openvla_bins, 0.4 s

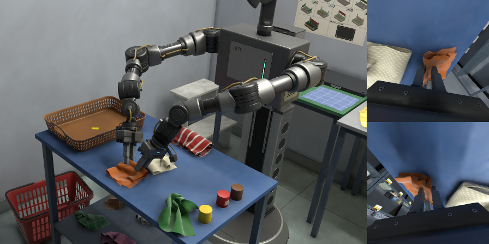R -214 156 1637, -2 100 -10, 60 9 80, 18. L -169 179 1602, -57 75 34, -60 -9 -80, 18. Base. Camera 947, 7 -88 -47

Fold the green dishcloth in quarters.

132 118 126 131 127 126 43 132 117 126 129 129 127 41 128 128 128
